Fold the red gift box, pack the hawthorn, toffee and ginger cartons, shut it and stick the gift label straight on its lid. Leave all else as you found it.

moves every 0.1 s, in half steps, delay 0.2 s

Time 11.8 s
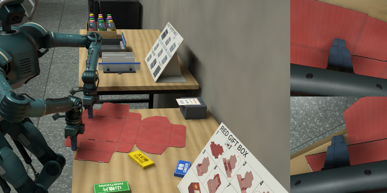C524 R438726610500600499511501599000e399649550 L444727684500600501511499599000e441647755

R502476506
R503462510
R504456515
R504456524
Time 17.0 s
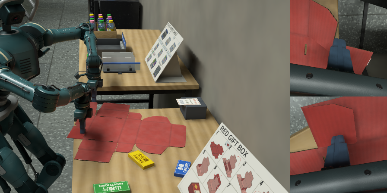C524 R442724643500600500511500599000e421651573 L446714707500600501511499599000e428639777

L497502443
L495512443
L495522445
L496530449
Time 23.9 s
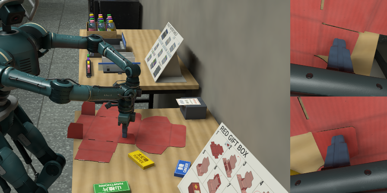C524 R491723637500600500512500599000e430654598 L497721697500600500512500599000e444647748

L504544522
L502534508
L502520499
hold
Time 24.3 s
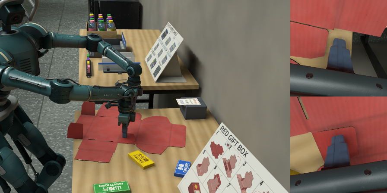C524 R491723637500600500512500599000e430654598 L498726709500600500512500599000e441649754

hold
L501506487
L500504477
L499502473
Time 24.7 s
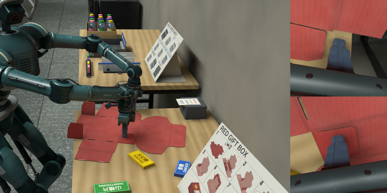C524 R491723637500600500512500599000e430654598 L498728709500600500511500599000e442650753

L501500481
L502488491
L502474491
L501464487
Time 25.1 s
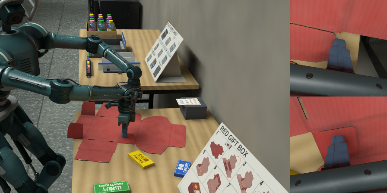C524 R491723637500600500512500599000e430654598 L497728706500600501511499599000e442650751

L502460483
L499456475
L499458467e507474488
L498462461
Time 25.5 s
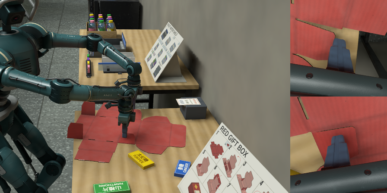C524 R491723637500600500512500599000e430654598 L497721705500600501511499599000e442647752

L498468455
L496476447
L497486443
L496500441
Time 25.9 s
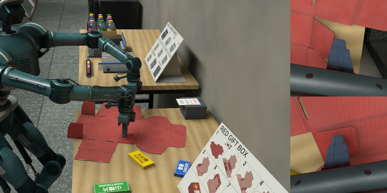C524 R491723637500600500512500599000e430654598 L497713698500600501511499599000e444642749

L497512443
L495524445
L496530449
L498538455
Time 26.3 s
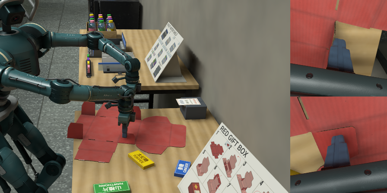C524 R491723637500600500512500599000e430654598 L495711687500600500512500599000e446643741

L500542461e502516462
L500548469
L500548477
L499542488
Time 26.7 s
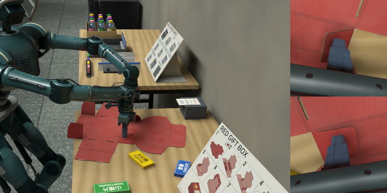C524 R491723637500600500512500599000e430653598 L494717678500600500511500599000e447647733

L501530496
L502516499
hold
hold
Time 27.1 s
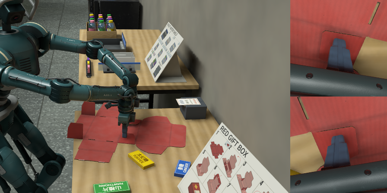C524 R491723637500600500512500599000e430653598 L494725674500600500511500599000e446650729

R502486499 L502486501
R502456499 L504456501
R503424497 L504422501
R501412496 L495412504e503448518
R502424491501500504500 L472426512
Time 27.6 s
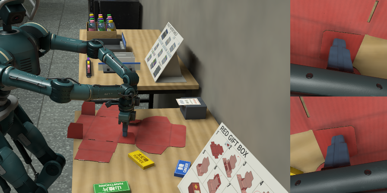C524 R492720637499600500512500599000e430652597 L495722674500600500512500599000e447649730

R505444488500500508500 L446450521
R509468473501500510500 L425476531
R512486461501500512540 L418496535501500502540
R514502453501502510540 L416518535500500506540
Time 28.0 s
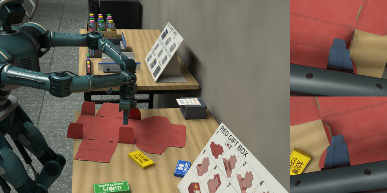C524 R492704635497600500512500599000e430644595 L489707676500600500512500599000e446639738

R513510457500500508540 L418532535500500508540e484508554
R509514473500500506538 L422550534501500512540e485512544
R504514491 L434560531501500512540
R502510499 L454572523503500510540
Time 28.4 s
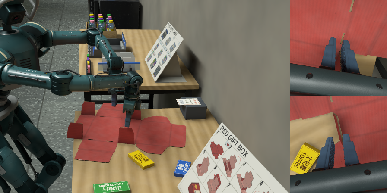C524 R495703627490600501512500599021e431644598 L472709684498600500511500599016e443639752

R502504499499500498500 L474572511502500506540
L489548505501500502540
L498518501500500500538
L502500499500500500500
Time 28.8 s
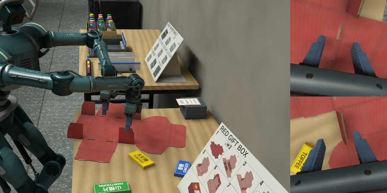C524 R495705626489599501512500599050e431646599 L462722689491600501511500599052e441645756

L500500500
hold
hold
R499514498 L500508500
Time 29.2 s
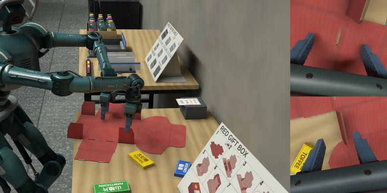C524 R495705626489599501512500599050e431646599 L462725689491600501511500599083e441646755

R498530499e498508499 L501516502
R498540499 L499522502
R500536500500500500497 L498520501
R500524500 L498518501
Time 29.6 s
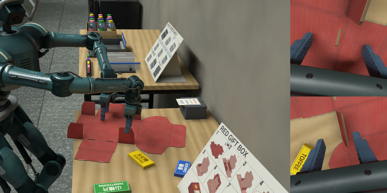C524 R495708626489599501512500599050e431647599 L462726689491600501511500599090e441647755

R502510499502500499497
hold
R500502500500500500497
hold
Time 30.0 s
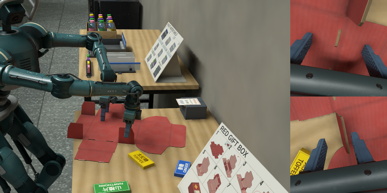C524 R495713625489599501512500599044e431649600 L462727689492600501511500599090e441647755

R502502499500500500497
L498518501
R502500499500500500497
hold
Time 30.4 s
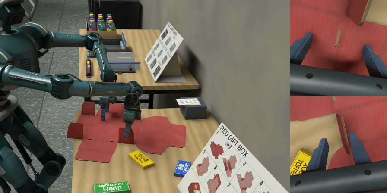C524 R494713626490599502512500599038e431649599 L462727689492600501511500599090e441647755

R502500499500500500497
R502502499
R502502499500500500497
hold
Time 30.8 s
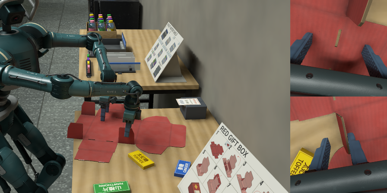C524 R494713625490599502512500599032e430649599 L462727689492600501511500599090e441647755

R502502501500500500497
hold
R502502501500500500497
hold
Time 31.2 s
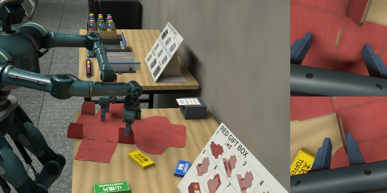C524 R495713625490599502512500599026e430649599 L462727689492600501511500599090e441647755

R502502499499500502497
hold
R500502500500500500497
hold
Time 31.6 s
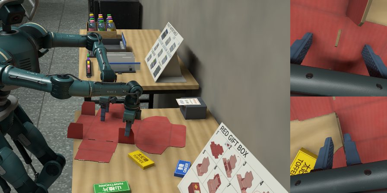C524 R495713626490599501512500599020e431649600 L462727689492600501511500599090e441647755

R502500499500500500497
hold
R502502499500500500497
hold
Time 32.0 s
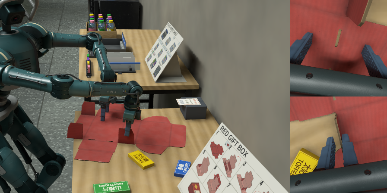C524 R494713625490599501512500599014e431649599 L462727689492600501511500599090e441647755

R502502499500500500497
hold
R502502499501500502497
R502502499
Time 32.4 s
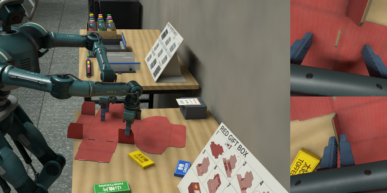C524 R495713625490599501512500599006e430649599 L462727689492600501511500599090e441647755

R501502496499500498500
R497498497496500486500
R493494498495500474500
R487490497494500464507
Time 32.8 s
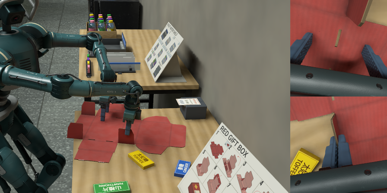C524 R494713626490600502512499599002e430649599 L462727689492600501512500599090e441647755

R482488497494500456500e466474406
R477488498494500450500e464476413
R469490502494498448500e463480425
R460492505494498454500e468488443
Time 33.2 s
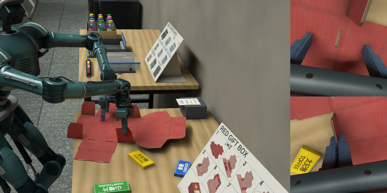C524 R492711626514599498512500599003e426646581 L462727689492600501512500599090e441647755

R452498507497498474500e477492463
R447508510
R444518515
R440530516504496505507
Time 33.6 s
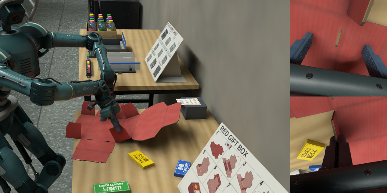C524 R484709626544589493513501599003e419643569 L462727689492600501513500599090e441647755

R442542516
R450550514 L499518504500496506500
R462550513 L499520504502496522500
R472548510 L499520504504498538500
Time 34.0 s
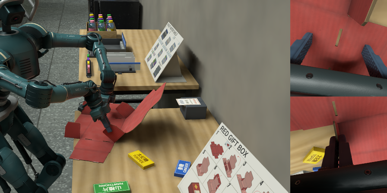C524 R476711627546589493514500599003e417644566 L461727689492600501513500599090e441648755

R482540509 L499520502504498545500
R489530507 L499522502502498539500
L499524502501498527500
hold
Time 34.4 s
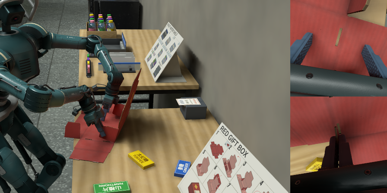C524 R469717628545589493514500599004e416648565 L461726689473596503513500599090e443650750

hold
R499516504499496504517 L499524504
hold
R503510503501498504500
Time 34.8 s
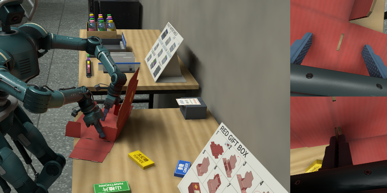C524 R468719628545589494513500599003e416649565 L461726689468595504512500599090e443651748

hold
R502502499501500502526
R484498502500502500500e500492500
R455492508499506498500
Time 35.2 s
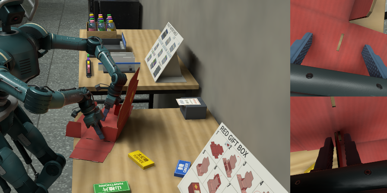C524 R467720629544590495512500599020e416649566 L462726688467594503512500599090e443651748

R435488514499508496500
R430488515499508496500
R430488515501506496500
R428488516500506494500e504502505
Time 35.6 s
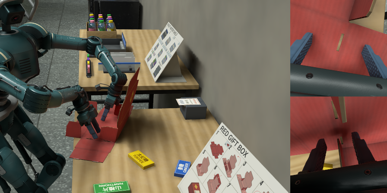C524 R459718630545589493515500599046e415649565 L462726688467594503512501599090e443651748

R428488516498504494500
R430486515498502492500
R433490512498500492500
R437490513498500492500
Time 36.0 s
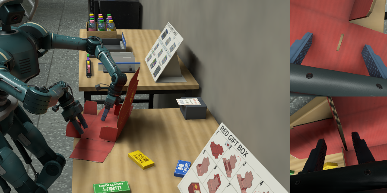C524 R443715633549587491519499598046e416650566 L462726688467594503512501599090e443651748

R459492509
R485498504e507502511
R500502500e504496505
Re502496501
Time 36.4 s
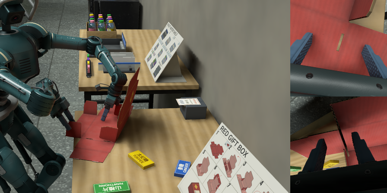C524 R431713636553584490519500598046e418653569 L462726688467594503512501599090e443651748

R504502499500500500500
hold
hold
hold
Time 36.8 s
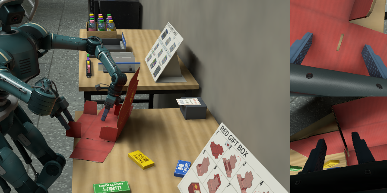C524 R430712636554584490519500598046e418653570 L462726688467594503512501599090e443651748

hold
R504504501
R507506502
hold
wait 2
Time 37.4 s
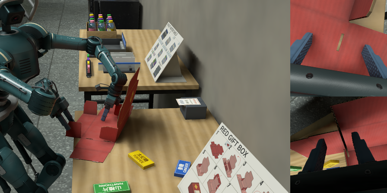C524 R430713636554584490519500598046e418653570 L462726688467594503512501599090e443651748

R502502499500500500497
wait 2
R504502501501500502497
hold
R504502499500500500497
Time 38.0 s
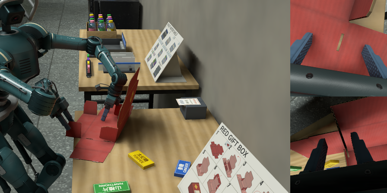C524 R430713636554584490519500598043e418653570 L462726688467594503512501599090e443651748

R504502499
R504502499500500500497
R504502501
R504502501499500502497
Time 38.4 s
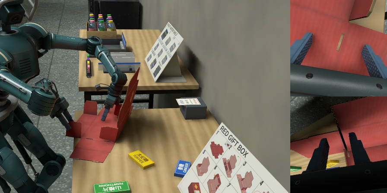C524 R430713636554584490519500598037e418653570 L462726688467594503512501599090e443651748

hold
R502502501500500500497
hold
R502502499500500500497
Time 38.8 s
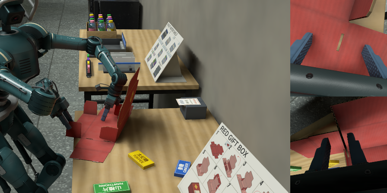C524 R430713636553584489519500598031e418653570 L462726688467594503512501599090e443651748

hold
R504502499501500502497
hold
R504502501500500500497
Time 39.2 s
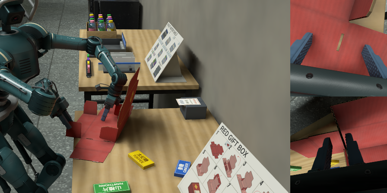C524 R430713636554584490519500598025e418653570 L462726688467594503512501599090e443651748

hold
R502502499500500500497
hold
R504502499501500502497
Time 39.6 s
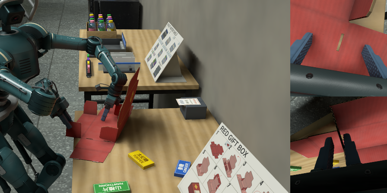C524 R430713636554584490519500598019e418653570 L462726688467594503512501599090e443651748

R504502501
R504502501500500500497
hold
R502502499499500502497
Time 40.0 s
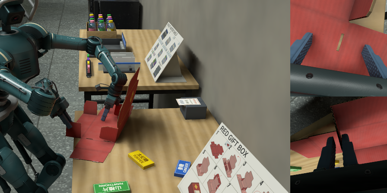C524 R430713636554584490519500598013e418653570 L462726688467594503512501599090e443651748

hold
R504502501500500500497
hold
hold
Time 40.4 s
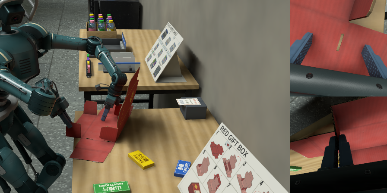C524 R430713636553584489519500598004e418653570 L462726688467594503512501599090e443651748

R508502500501500504500
R516498498503502518500
R526492495506502536507
R533490493509502549500
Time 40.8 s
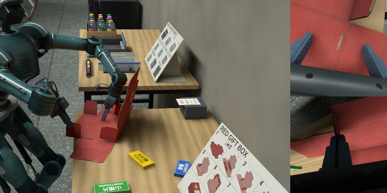C524 R430713636553584489519500598002e418653570 L462726688467594503512501599090e443651748

R539492489511502557500e481470470
R541494491514502565500e492476486
R545498490514502567500e503494503
R545502492513502563507
